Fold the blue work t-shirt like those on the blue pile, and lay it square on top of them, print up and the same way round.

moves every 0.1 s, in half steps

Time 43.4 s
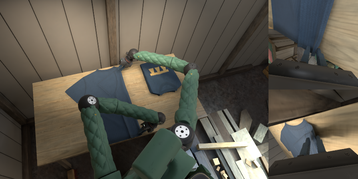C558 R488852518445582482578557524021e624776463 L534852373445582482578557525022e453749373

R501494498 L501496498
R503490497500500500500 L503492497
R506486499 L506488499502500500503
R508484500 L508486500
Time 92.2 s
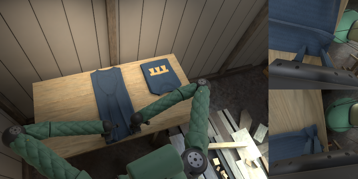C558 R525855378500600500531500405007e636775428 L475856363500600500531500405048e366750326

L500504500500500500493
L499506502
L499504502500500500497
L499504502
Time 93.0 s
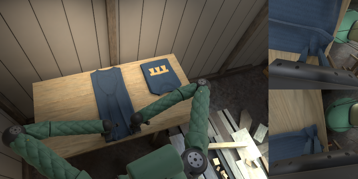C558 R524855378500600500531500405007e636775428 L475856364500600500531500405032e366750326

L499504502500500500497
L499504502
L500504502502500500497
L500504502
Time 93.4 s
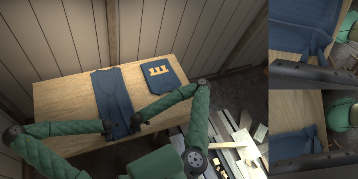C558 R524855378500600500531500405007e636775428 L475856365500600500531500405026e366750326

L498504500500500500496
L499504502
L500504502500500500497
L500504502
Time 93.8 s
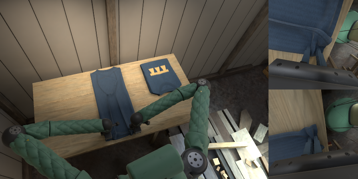C558 R525855378500600500531500405007e636775428 L474856366501600500530500405020e366750326

L499506502500500502496
L499504502
L499504502502500500496
L499504502
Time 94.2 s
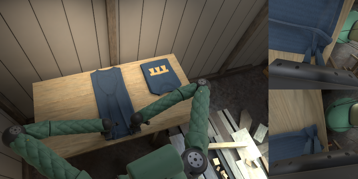C558 R525855378500600500531500405007e636775428 L474856366500600500530500405014e366750326

L499504502500500500496
hold
L501504504500500500495
L499504504502500500495
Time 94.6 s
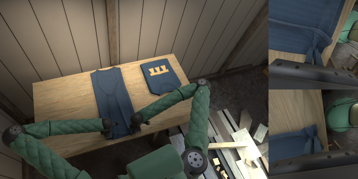C558 R525855378500600500531500405007e636775428 L474856367500600500530500405006e366750326

hold
hold
L500504500
L500506500500500502490
hold
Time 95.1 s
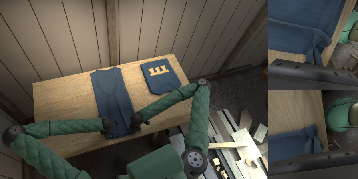C558 R524855378500600500531500405007e636775428 L474856367500600500530500405005e367750326

L500504500500500500500
hold
hold
hold
hold
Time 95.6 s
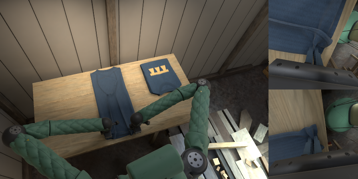C558 R524855378500600500531500405007e636775428 L474856367500600500531500405005e367750326

R499490502 L500496500
R499482504 L499488504
R499478506 L498482507
R498474507 L499476504
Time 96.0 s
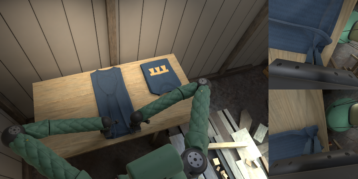C558 R524852379500600500531500405007e636773428 L473853369500600500531500405005e366749325

R498472509 L499474504
R498470509 L498472507
R497470511 L497472511
R495468512 L497470511
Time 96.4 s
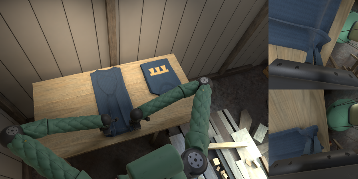C558 R523846382500600500531500405007e637770428 L473848371500600500531500405005e366746324

R495466514 L497468513
R496464516e504476499 L497468513e507480502
R496464516e504474501 L497466513
R496462516 L495466514
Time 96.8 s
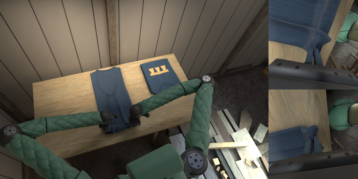C558 R522839385500600500531500405007e638764428 L472841374500600500531500405005e366741323

R494462518 L494464516
R493460520 L494462518
R493460520 L495462520
R493458522 L495462522
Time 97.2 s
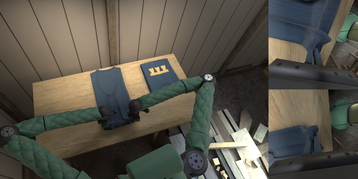C558 R520830390500600500531500405007e639760428 L470833379500600500531500405005e366737321

R494458524 L493462522e504480501
R492456527 L492460525
R492458527 L494460524
R491460529 L492464525
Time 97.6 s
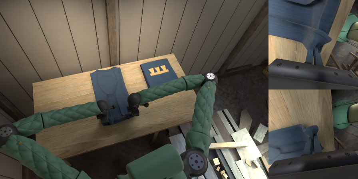C558 R519821396500600500531500405007e639755428 L468825384500600500531500405005e367732320

R491458531 L491462529
R490458533e500480500 L491460529
R490458533e496482501 L491460531
R488458536e494484501 L491462531
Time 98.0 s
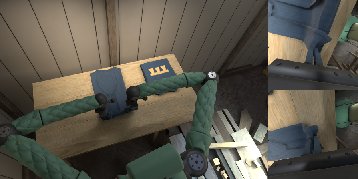C558 R516812404500600500531500405007e639750427 L466817392500600500531500405005e367729320

R488460536e492486502 L490462535
R489462538e492490502 L488464534
R487460540e488490503 L488464536
R488462542e488488503 L489466538
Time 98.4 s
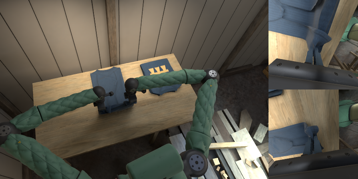C558 R513804413500600500531500405007e638746427 L463809400500600500531500405005e369726320

R486466543 L489468538
R487468540 L488470536
R492478525 L493480522
L498492507
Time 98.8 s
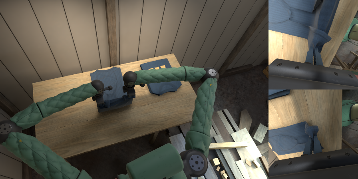C558 R511799421500600500531500405007e636744427 L461805406500600500531500405005e370725322

hold
hold
hold
L501498498
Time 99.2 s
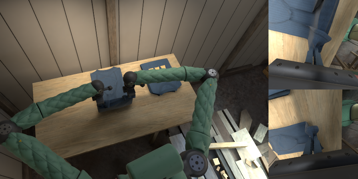C558 R511799420500600500531500405007e636744427 L461805406500600500531500405005e370725322

hold
hold
hold
hold
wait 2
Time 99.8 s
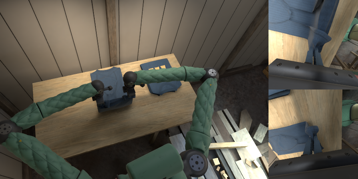C558 R511799420500600500531500405007e636744427 L461805406500600500531500405005e370725322

hold
hold
R496486517500502502500 L494484518e510496514
R489474538 L488470536e515492521
R487470547 L488470542e516496523
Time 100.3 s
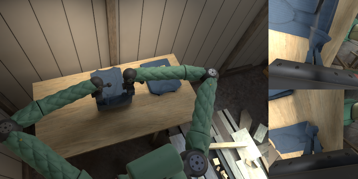C558 R509796426500600500530500405007e636743427 L460801412500600500531500405005e371723323

R485474547 L486476545500502502500
R485476547 L486478545
R485476547 L486478543
R487480547 L488480542
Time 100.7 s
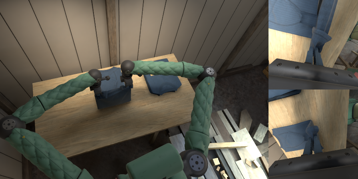C558 R506791437500600500530500405007e632742428 L456797422500600500530500405005e374722327

R485484547 L488484542e517504529
R485492549 L486494545e518506531
R486502551 L485502547e518512533
R485510549 L486508545e519518535
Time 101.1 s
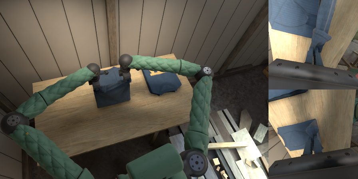C558 R502791449500600500530500405007e628742429 L453797432500600500530500405005e377722332

R485512549 L486510545e519522536
R485514547 L486512543e519522536
R484516545 L488514542e522522538
R484516545 L488516542e521524536
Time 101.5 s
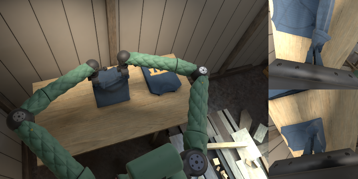C558 R499795460500600500530500405007e623744431 L450800443500600500530500405005e380725337

R487518547 L485518541e519528535
R487522547 L485520541e522528538
R486524543 L487520540e524528539
R486526543 L489522538e524530537
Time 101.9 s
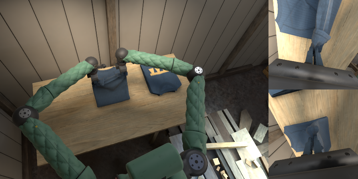C558 R495801470500600500530500405007e618746432 L447805452500600500530500405005e383728343

R487526540 L488524536e524532537
R487528540 L488524536e523532536
R489528538 L488526536e526532537
R488530536 L490528533
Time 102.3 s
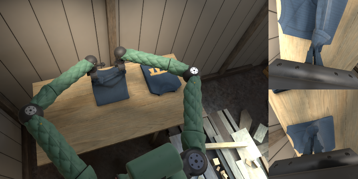C558 R492808479500600500530500405007e612750433 L444812461500600500530500405005e387733348

R488532536 L490528533
R490532533 L489528531
R489532531 L491530529
R489532531 L490530527
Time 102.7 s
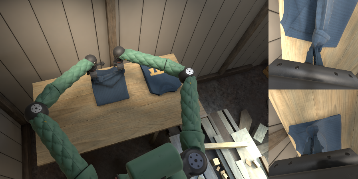C558 R490815486500600500530500405007e607754434 L442818467500600500530500405005e390738353

R491532531 L490530525e529532534
R490534527 L492530525
R492534525 L494528524
R494534524 L493532522
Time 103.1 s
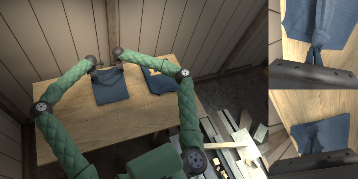C558 R488824494500600500530500405007e602758435 L440826474500600500530500405005e394742357

R494532524 L493530520
R493532520 L494528518
R492532518 L494528518
R494530518 L494528516e529538528
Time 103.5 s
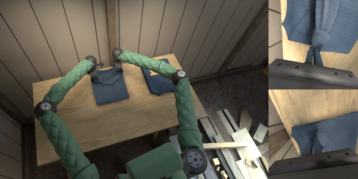C558 R486832499500600500530500405007e597763435 L439834479500600500530500405005e397748361

R496530516 L494526516e531532527
R496528516 L497526513
R496528516 L497524513
R495526514 L495522512
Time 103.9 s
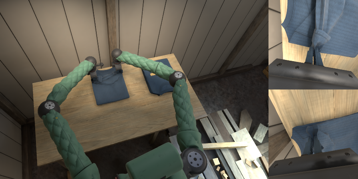C558 R485839503500600500530500405007e593767435 L437840482500600500530500405005e400752363

R497526511 L496522509
R496522509 L498522509
R498520509 L498520507
R498520509 L498516507
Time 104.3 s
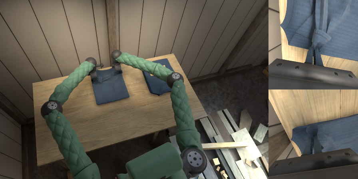C558 R484845506500600500530500405007e590770435 L437845485500600500530500405005e402756365

R498518507 L496516507
R497516505 L497516505
R497514505 L499514502e527526518
R499508502 L499506502
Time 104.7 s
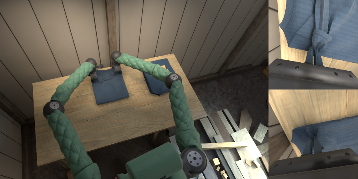C558 R483849507500600500530500405007e587772435 L436849486500600500530500405005e403759367

L500498500
hold
hold
hold
hold
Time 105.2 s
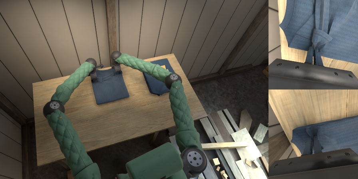C558 R483849507500600500530500405007e587773435 L436849486500600500530500405005e404759367

R501498498500500500513 L501498498500500500515
R501500498500500500521 L501500498500498500523
hold
hold
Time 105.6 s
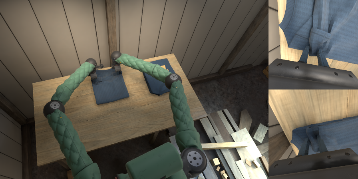C558 R483850508500600500530500405028e587773434 L436850486500600500531500405028e404759367

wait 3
L500496498
R500488498 L500488498
R499478496502500500500 L501478496502500500500
R501468494506500501500e485488499 L501468496506500501500
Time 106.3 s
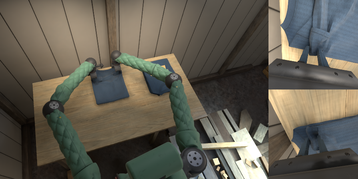C558 R483847507500600501530501405028e587772435 L436847486500600501531501405028e403758366

R502464493511500503500e502484500 L501464494511500503500
R505462486516500504500e515488501 L503464487516500504500
R506468482516500504496 L506466482516500504496
R504476483512500505500 L506476482511500503500
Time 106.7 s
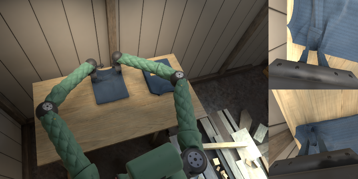C558 R484840505496599512530512405028e595766435 L437840484496599512530512406024e397751361

R504484484509500504490 L506486482509500502490
R505492478509500502500 L507492480509500502500
R505494472509500502496 L508494475509500504496e494494493
R506498466511500503500 L515498470511500503500
